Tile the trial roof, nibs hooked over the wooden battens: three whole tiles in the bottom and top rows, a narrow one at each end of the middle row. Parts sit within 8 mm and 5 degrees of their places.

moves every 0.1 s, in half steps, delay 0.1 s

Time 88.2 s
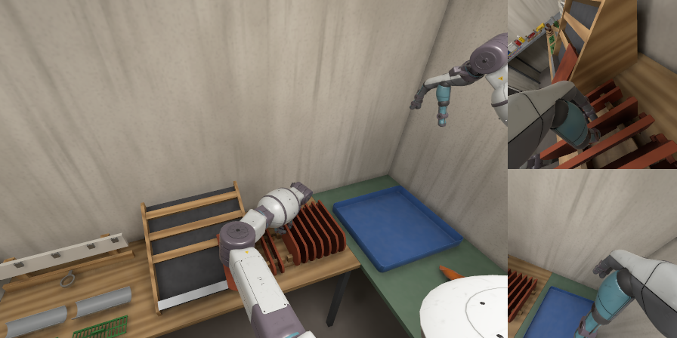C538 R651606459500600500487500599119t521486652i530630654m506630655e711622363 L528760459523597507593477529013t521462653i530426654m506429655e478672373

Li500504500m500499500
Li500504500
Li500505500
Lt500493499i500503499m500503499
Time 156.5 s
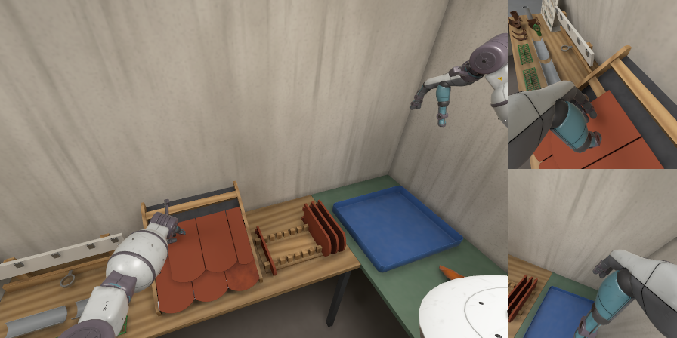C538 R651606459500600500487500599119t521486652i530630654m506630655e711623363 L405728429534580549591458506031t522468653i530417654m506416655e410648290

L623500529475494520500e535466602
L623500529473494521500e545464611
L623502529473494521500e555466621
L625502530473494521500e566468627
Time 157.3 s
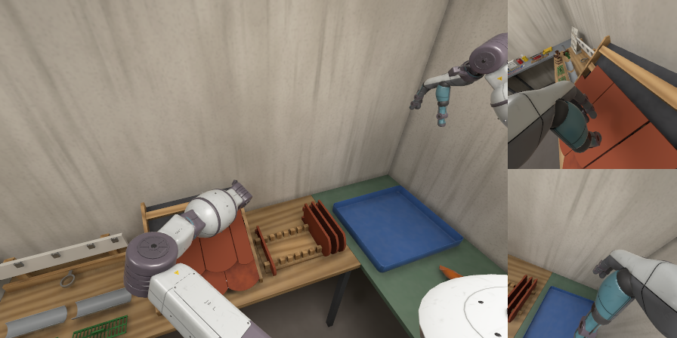C538 R651606459500600500487500599119t521486652i530630654m506630655e711623363 L454728440503598519597492524031t522468653i530417654m506416655e432635335

L623508526475494520500e615500617
L622504527476494519500e620504604
L620510523480496517500e622502592
L618514518483496514500e618506580
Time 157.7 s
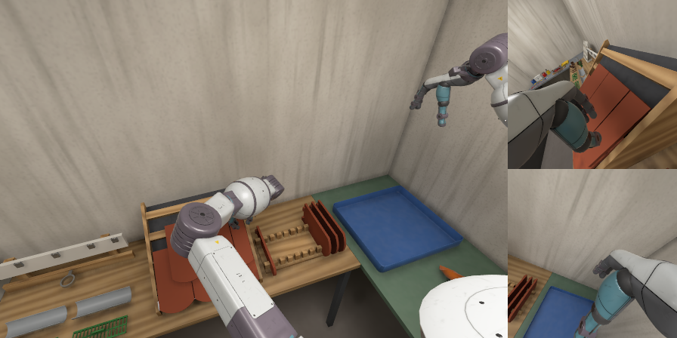C538 R651606459500600500487500599119t521486652i530630654m506630655e711623363 L478729444488599501595511528031t522468653i530417654m506416655e455634359

L608526505489498509500e595518560
L592540498493498504500e570528541
L564562495499500501500e548540528
L540590494e534554522
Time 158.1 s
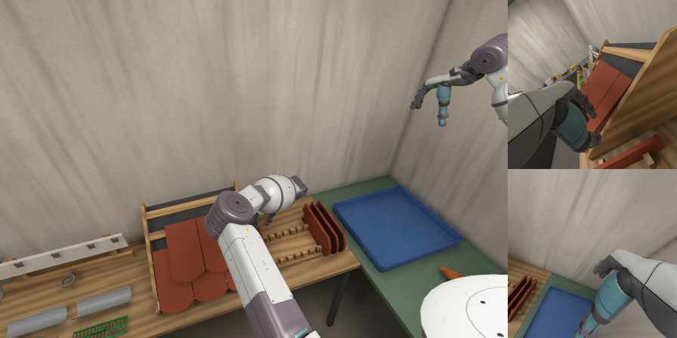C538 R652605459500600500487500599119t521486652i530630654m506630655e711622363 L500735445482598494594519529031t522468653i530417654m506416655e475637372

L516602496e523562517
L504604499e511572511
L497600500
L497600497
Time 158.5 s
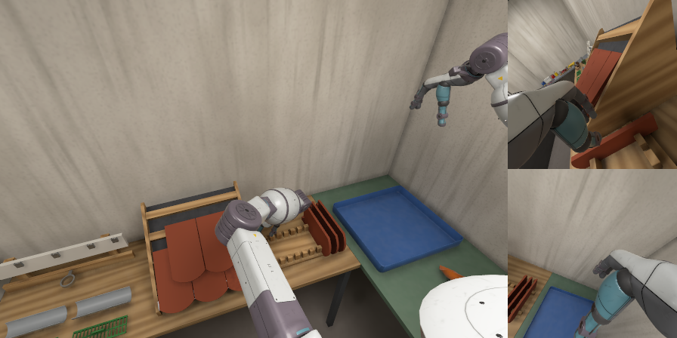C538 R651606459500600500487500599119t521486652i530630654m506630655e711622363 L503757445482598494594519529031t522468653i530417654m506416655e481650376

L497582500
L499564499
L500550497
L499540499e511522503
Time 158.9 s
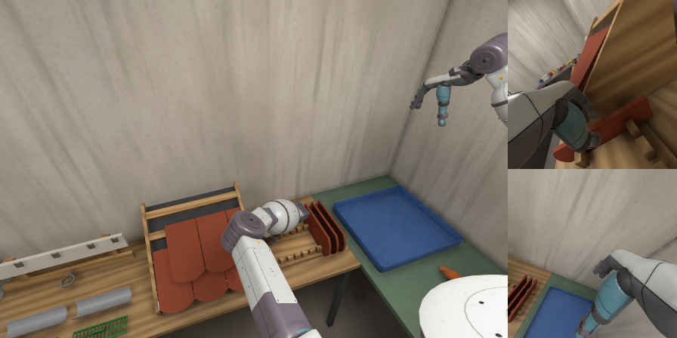C538 R651605459500600500487500599119t521486652i530630654m506630655e711622363 L503773444482598494594519528031t522468653i530417654m506416655e484663377

L499524501
hold
hold
L501498499
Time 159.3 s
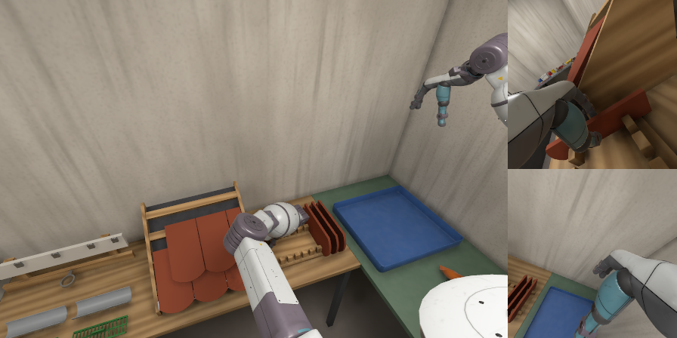C538 R651606459500600500487500599119t521486652i530630654m506630655e711623363 L502777444482598494594519528031t522468653i530417654m506416655e486667377

Lt500499500i499501500m500502500
Lt500496500i499504500m500505500
Li500504500m500505500
Lt499496500i500504500m500506500
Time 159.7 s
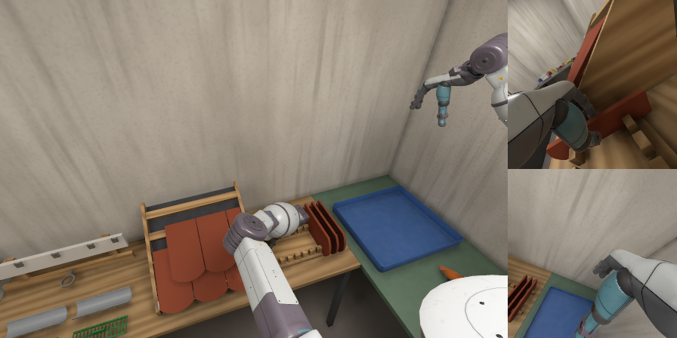C538 R651606459500600500487500599119t521486652i530630654m506630655e711623363 L502777444482598494594518528026t522466653i529419654m506419655e485666377

Lt499496500i500504500m500506500
Lt500496500i500504500m500506500
Lt500496500i500504500m500501499
Lt500496500i500504500
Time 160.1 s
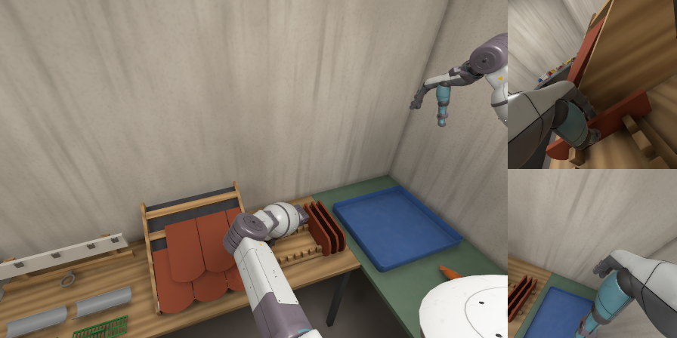C538 R651606459500600500487500599119t521486652i530630654m506630655e711623363 L502777444482598494594518528016t521461653i530424654m506426655e485666377

Lt500496500i500504500m500498500
Lt500496500i500505500
Lt500496500i500499500
Lt500496499i500503499m500502500
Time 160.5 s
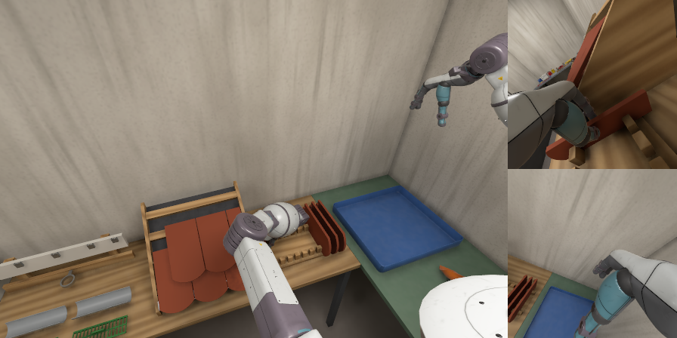C538 R651606459500600500487500599119t521486652i530630654m506630655e711623363 L502777444482598494594518528011t521457653i530427655m506424655e485666377

Lt501486495i500510496m500505498
Lt503477491i499519493m500508496
L500496500t503474489i499520492m501508496
L500482500503500500500i499520492m501508497
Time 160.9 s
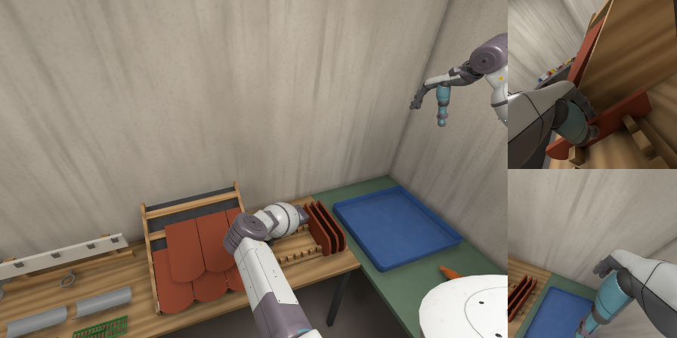C538 R651606459500600500487500599119t521486652i530630654m506630655e711623363 L502777444482598494594518528007t522454652i529428654m506427653e485667377

L501462499504500501500
L500442497506500500500
L499434496507500499500e473450490
L497424494508500497500e467444487
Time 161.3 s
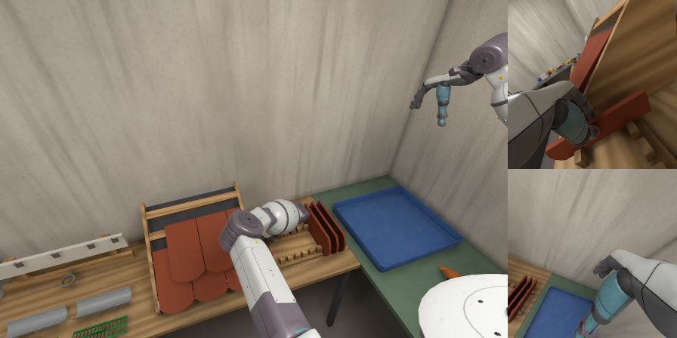C538 R651605459500600500487500599119t521486652i530630654m506630655e711622363 L502769444482598498594517529006t521454652i529428654m506427654e482662376

L497422494511500494500e459442482
L494420492513502490500e445442474
L491416489515504487500e435440464
L489408486521504484500e428438454
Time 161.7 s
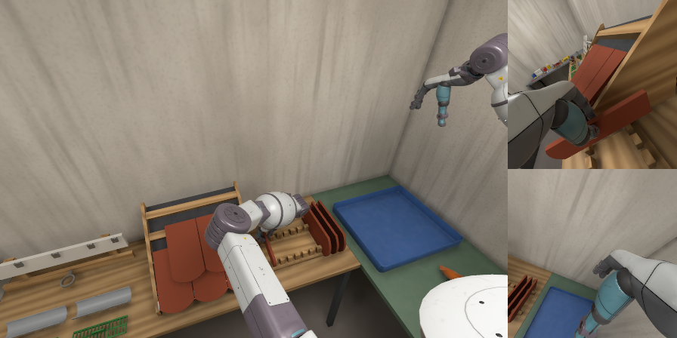C538 R651606459500600500487500599119t521486652i530630654m506630655e711623363 L502753443488599507595510529006t521454652i529428654m506427654e473650372

L486406486524504481500e422440445
L480410483525504480500e416448437
L472416483525506480500e412460427
L456426488527508479500e406470413
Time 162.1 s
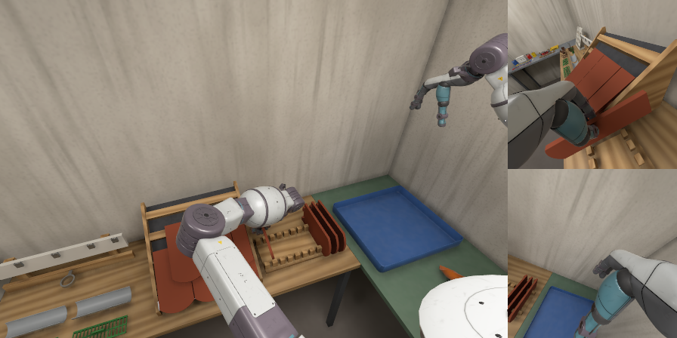C538 R651606459500600500487500599119t521486652i530630654m506630655e711623363 L499735441501597525596493526006t521454652i529428654m506427654e457638361

L441442489528508477500e402484403
L422468488527510476500e400506393
L408486488527512476500e400522385
L394490488525510477500e407524375
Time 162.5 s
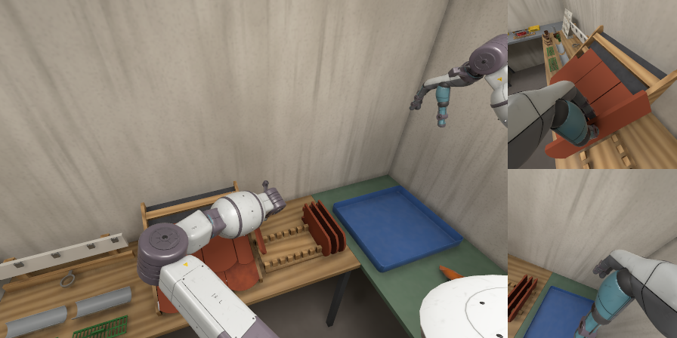C538 R651606459500600500487500599119t521486652i530630654m506630655e711623363 L487725439518589542595473516006t521454652i529428654m506427654e437635342

L387502481521510481500e417534376
L384502481517508486500e431534382
L385506477511506486500e446532393
L387506473507506487500e457526401
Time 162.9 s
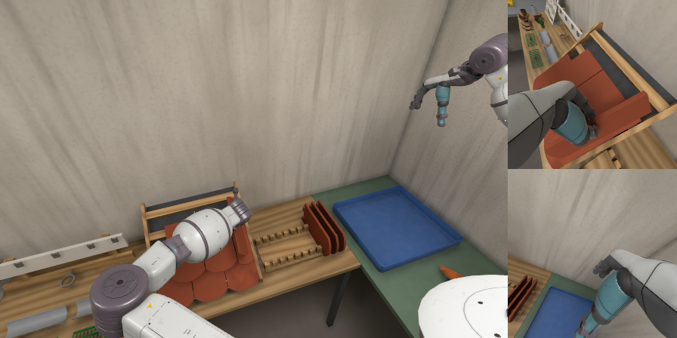C538 R651606459500600500487500599119t521486652i530630654m506630655e711623363 L464724436532579552591459506006t521454652i529428654m506427654e420641317

L387510470504504490500e465524410
L388508471504504493500e471526415
L388508471504504493500e477522421
L389510470503504491500e483520432
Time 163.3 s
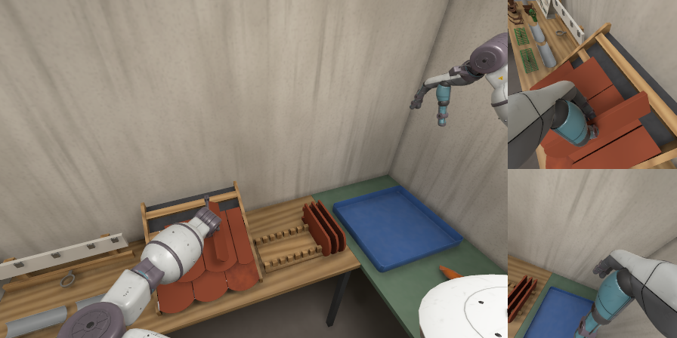C538 R651605459500600500487500599119t521486652i530630654m506630655e711622363 L441726431540575553588453501006t521454652i529428654m506427654e412646297

L391504471503504491500e485518435
L391506471504504493500e488516441
L389508470504504493500e491516449
L389506472504504493500e494514458
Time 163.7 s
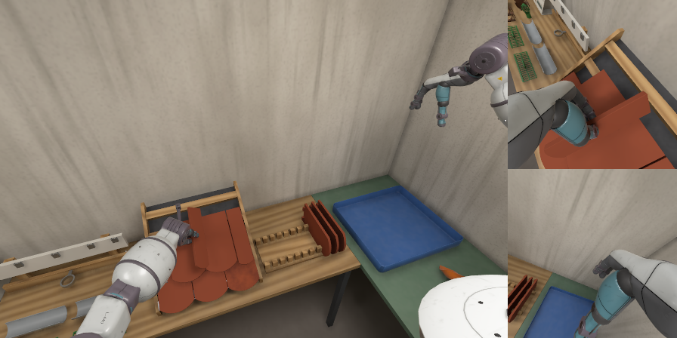C538 R651606459500600500487500599119t521486652i530630654m506630655e711623363 L418728425546571553585447497006t521454652i529428654m506427654e409650284

L391504471503504491500e496512468
L391510468503504491500e497512475
L389508470503502491500e498508482
L392504472504502493500
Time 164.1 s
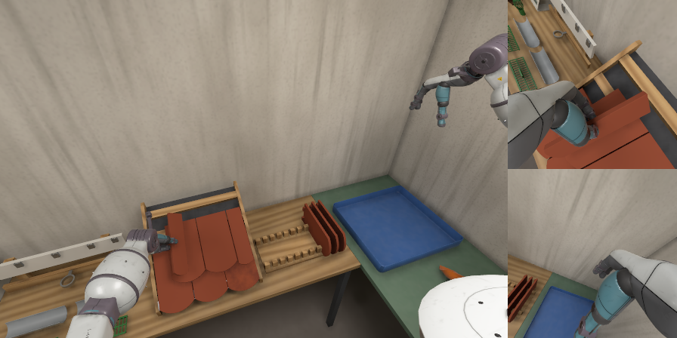C538 R651606459500600500487500599119t521486652i530630654m506630655e711623363 L395730418552567552581442493006t521454652i529428654m506427654e408653277

L399506474504504493500
L419508477503504494500
L445502485
L475496495
